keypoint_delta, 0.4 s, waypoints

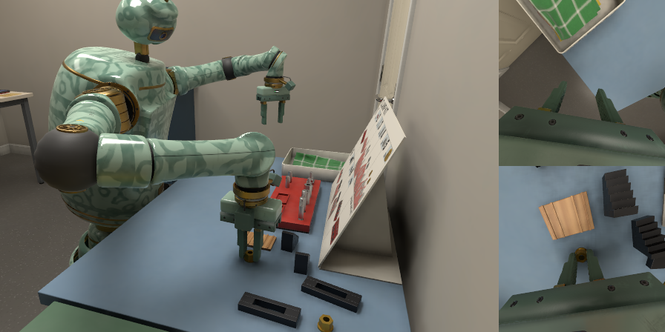R 9 413 589, 0 100 1, 93 0 -36, 19. L 88 286 1219, 0 100 -1, -91 0 -41, 55. Base. Camera 430, 1 36 93, 100 -2 0

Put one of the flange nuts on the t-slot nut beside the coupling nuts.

R504460507517499493482499507 B500500500
